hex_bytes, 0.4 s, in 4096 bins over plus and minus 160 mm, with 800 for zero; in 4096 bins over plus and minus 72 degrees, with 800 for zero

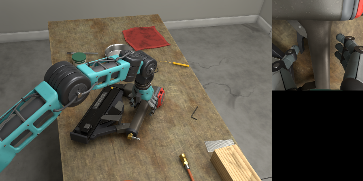R 85 868 859, 8 99 8, 94 -5 -34, 68, tips 0 -43 122, 19 40 124, 0 40 123, -19 40 123. Camera 909, 5 67 74, 100 -7 0

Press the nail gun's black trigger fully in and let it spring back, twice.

7FF8036B68008008004D28007E080180082F7FF80082380180082B800
